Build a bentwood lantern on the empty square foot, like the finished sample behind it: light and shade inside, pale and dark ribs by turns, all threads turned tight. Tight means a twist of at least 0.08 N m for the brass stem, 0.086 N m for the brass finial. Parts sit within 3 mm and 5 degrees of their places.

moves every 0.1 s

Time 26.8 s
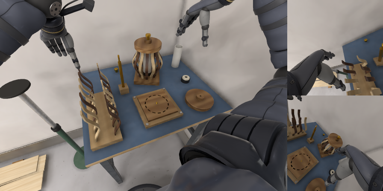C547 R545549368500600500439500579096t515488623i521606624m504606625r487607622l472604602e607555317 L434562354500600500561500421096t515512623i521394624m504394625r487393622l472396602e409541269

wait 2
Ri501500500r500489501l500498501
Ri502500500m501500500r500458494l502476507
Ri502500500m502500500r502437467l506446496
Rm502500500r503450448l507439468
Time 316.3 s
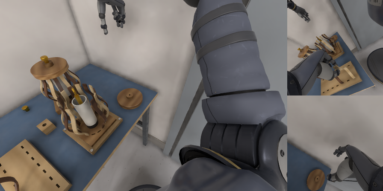C547 R470546388500600500554500584072t515503625i524590626m507590625r490540566l479539559e530506336 L414588252504600508449509414001t515466625i516443627m506456574r490459566l479461560e385552151

Lt500495500i501507499
Lt500495500
Lt501492497i502511496m500500499r500500499
Lt503477490i505524489m500500497r500500497l500500498
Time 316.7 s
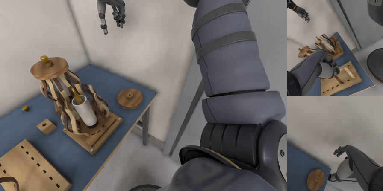C547 R470546388500600500554500584072t515503625i524590626m507590625r490540566l479539559e530506336 L414588252504600508449509414000t515464625i517448626m506456574r490459566l479461560e385552151

Lt505463480i507536479l501500497
Lt506459477i508536477m500500497r500500497
L501498500t505463480i507534479m500500497r500500497l501499497
L501489500t504468484i506530483m500500497r500500497
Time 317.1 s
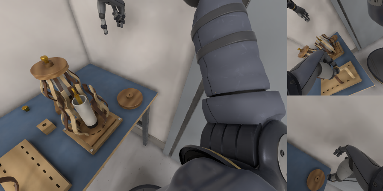C547 R470546388500600500554500584072t515503625i524590626m507590625r490540566l479539559e531506336 L414588252504600508449509414000t515463624i517450625m507456570r490459562l479461556e385552151

L500478500t504471487i506527486m500500497r500500497l500500498
L501472501t504474489i505525488m500500497r500500497l500500498
L502471504500503500500t503476490i504523489m500500497l500500498
L507477511499510500500t503477491i504522490m500500497r500499497l500499498
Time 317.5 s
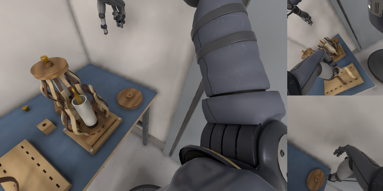C547 R470546388500600500554500584072t515503625i524590626m507590625r490540566l479539559e530506336 L415578252504600508449509415000t515463624i517449625m507456567r490460559l479460554e383550154

L513484519499517500500t503478491i504521490m500500497l500499498
L519492526500522500500i504520491m500499498e479482546
L523498530500525499500t504479492m500499498r499499499l500499499e480482552
L525499530500526499500i504519492e483484556
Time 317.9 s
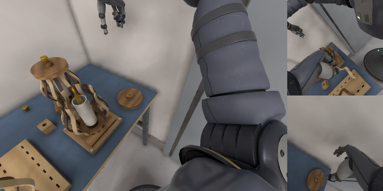C547 R470546388500600500554500584072t515503625i524590626m507590625r490540566l479539559e531506336 L423572262506600505424508435000t514463624i517449625m507455563r490458557l478459551e374543174

L526500530500527500500e487486560
L526500530500527500500r500499499
L526500530500526500500
L526501531501526500500
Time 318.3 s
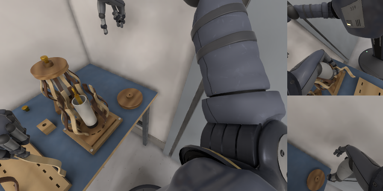C547 R470546388500600500554500584072t515503625i524590626m507590625r490540566l479539559e531506336 L434572275508600502405508471000t514463624i517449625m507455562r490457556l478458551e371538202

L526503532501526500500t505479492i504518492e508498565
L526504533500526500500e514500566
L526505533500526500500e520502565
L525505533500526500500e525504562
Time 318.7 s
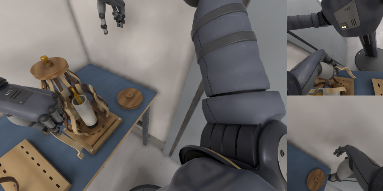C547 R470546388500600500554500584072t515503625i524590626m507590625r490540566l479539559e531506336 L446574290508600499401508511000t514463624i517449625m507455562r490457556l478458551e377538231

L524505532500526500500e530505559
L523505532500526500500e535503555
L521505531500525500500e539502550
L513505529501520500500
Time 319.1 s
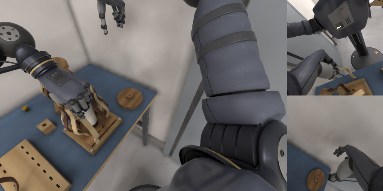C547 R470547388500600500554500584072t515503625i524590626m507590625r490540566l479539559e530506336 L456576304508600495413509548000t514463624i517449625m507455562r490457556l478458551e392540255

L503506526501514500500
L494506521500507500500
L489506515500503501500
L489505510
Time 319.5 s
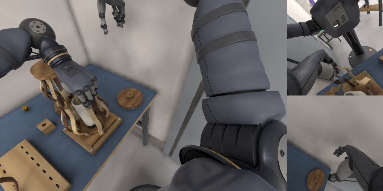C547 R470546388500600500554500584072t515503625i524590626m507590625r490540566l479539559e530506336 L454579313507600494420509560000t514463624i517449625m507455562r490457556l478458551e401542264

L492504507i503518493
hold
L499500501
hold
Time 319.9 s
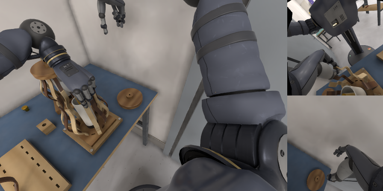C547 R470546388500600500554500584072t515503625i524590626m507590625r490540566l479539559e530506336 L452580315507600494420509560000t515463624i519450625m507455562r490457556l478458551e402543265

hold
hold
hold
Lt506479492
hold
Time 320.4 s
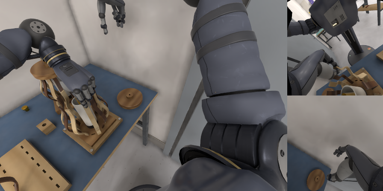C547 R470546388500600500554500584072t515503625i524590626m507590625r490540566l479539559e530506336 L452580315506600494420509560000t515463624i519450625m507455562r490457556l478458551e402543265

hold
L498501505500495500500
L496503509500490500500e497498497
L495503509500490499500
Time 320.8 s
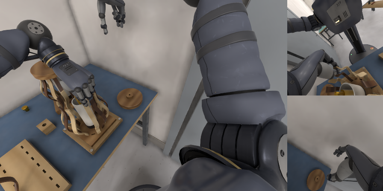C547 R470546388500600500554500584072t515503625i524590626m507590625r490540566l479539559e530506336 L451581318507600495415509552000t515463625i519450625m507455562r490457556l478458551e401542264

L496502508500492499500
L498503505
L499504501501499500500
L500505499
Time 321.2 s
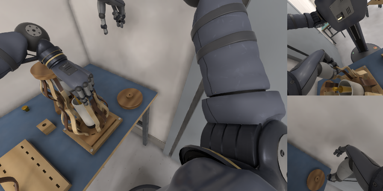C547 R470546388500600500554500584072t515503625i524590626m507590625r490540566l479539559e530506336 L450582319508600496412509547000t515463625i519450625m507455562r490457556l478458551e401543264

L500505499
L500505500t506479492i501517493
hold
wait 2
Lt507479492
